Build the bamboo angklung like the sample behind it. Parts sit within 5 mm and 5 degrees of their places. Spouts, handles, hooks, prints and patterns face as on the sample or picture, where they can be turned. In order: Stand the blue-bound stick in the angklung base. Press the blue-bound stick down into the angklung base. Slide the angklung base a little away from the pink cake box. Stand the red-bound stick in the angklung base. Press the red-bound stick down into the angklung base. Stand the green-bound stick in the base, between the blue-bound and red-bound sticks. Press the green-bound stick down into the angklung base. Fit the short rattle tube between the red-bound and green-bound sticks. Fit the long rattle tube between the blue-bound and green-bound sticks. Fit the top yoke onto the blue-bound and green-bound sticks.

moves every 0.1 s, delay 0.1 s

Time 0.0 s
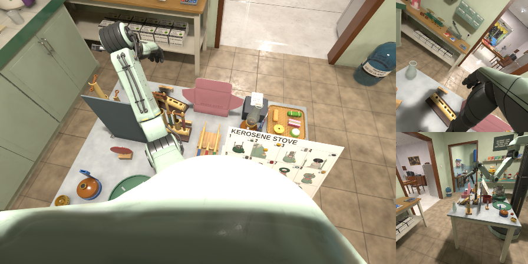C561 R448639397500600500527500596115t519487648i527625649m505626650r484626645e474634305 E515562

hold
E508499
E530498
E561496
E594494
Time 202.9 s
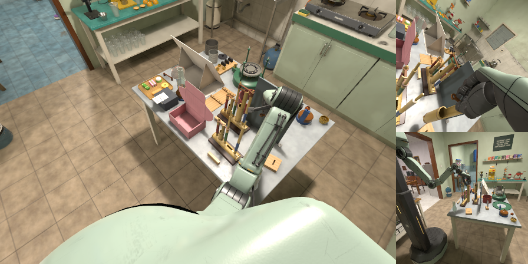C555 R572654383519598503519493598002t519544648i531565650m508567649r487552568e522645289 E461555

R484494512500518499500
R484494512500518500500
R485494512500517500500
R485494512500517499500
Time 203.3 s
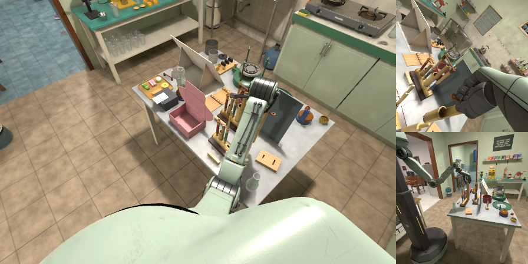C555 R565651388519598498545493589002t519544648i531565650m508567649r487552568e516643294 E461555

R485494512500518499500
R484494512499518500500
R485494513499517500500
R485495512500517500500
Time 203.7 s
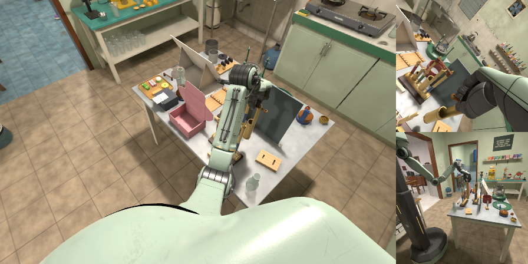C555 R559649393518598492568493573002t519544648i531565650m508567649r487552568e510639302 E461555

R483500507500515500500
R481505501500512499500
R484508496500507499500
R488510494
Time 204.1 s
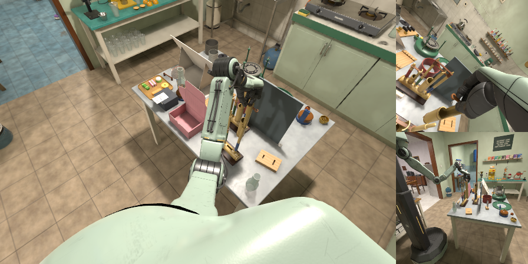C555 R551650394517598490580493560002t519544648i531565650m508567649r487552568e505638305 E461555

R494506496
hold
hold
hold
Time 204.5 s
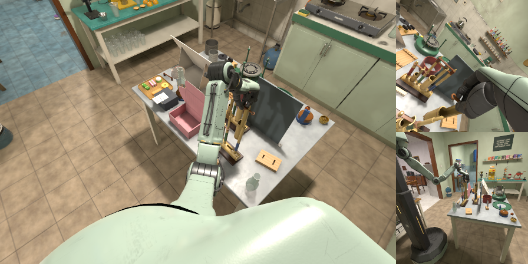C555 R549652393517598490580493560002t519544648i531565650m508567649r487552568e504639304 E461555

hold
hold
hold
R496501495500499501500
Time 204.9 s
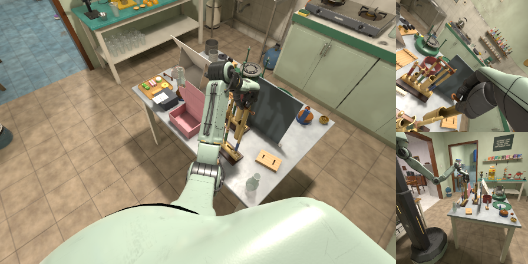C555 R550652393517598490580493560002t519544648i531565650m508567649r487552568e504639304 E461555

R492502490500497501500
R489502488500497500500
R488502488500498500500
R487503489
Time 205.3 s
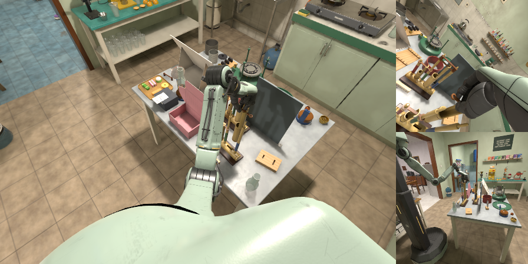C555 R545653389516598490578493563002t519544648i531565650m508567649r487552568e502643299 E461555

R487503490
R491505494
R496507497
R499508499
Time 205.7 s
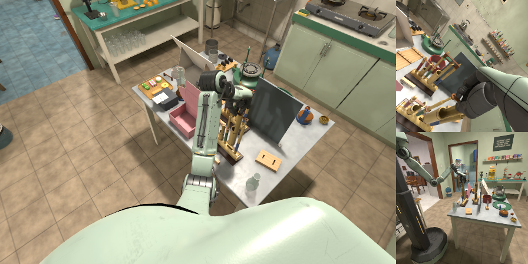C555 R541655385516598490577493563002t519544648i531565650m508567649r487552568e500645296 E461555

R500507499
R500508500t504519493i497489496m499491496
R500509500
R500510500
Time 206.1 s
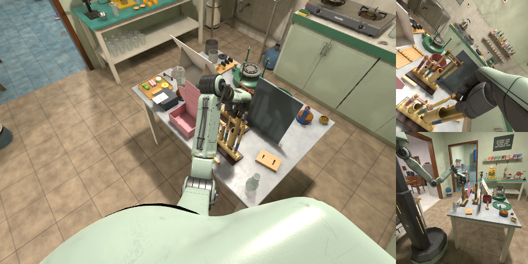C555 R541659385516598490577494563003t520544648i530566650m508567649r487552568e500646294 E461555

R500509500
R500506499
hold
R500500500
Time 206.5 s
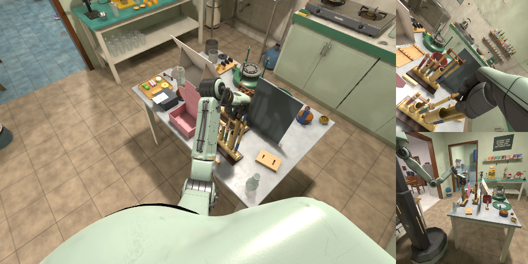C555 R541662385516598490577494563003t520544648i530566650m508566649r487552568e500647293 E461555

hold
hold
hold
hold
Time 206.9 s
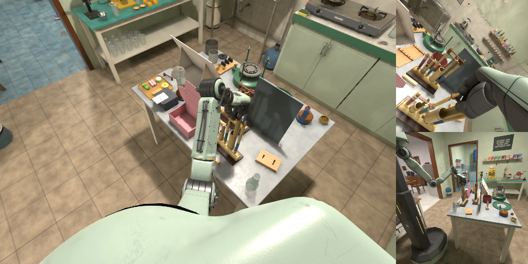C555 R541662385516598490577494563002t520544648i530566650m508566649r487552568e500647293 E461555

hold
hold
R500499500
hold
hold
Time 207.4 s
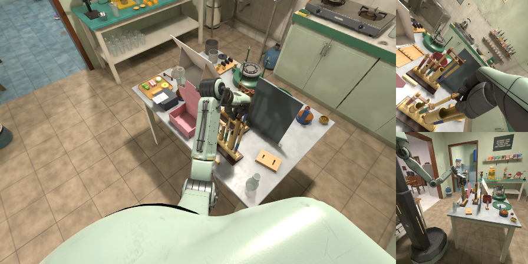C555 R541662385516598490577493563002t520544648i530566650m508566649r487552568e500647293 E461555

hold
hold
R500500500501499501500
R500502500
R500504499
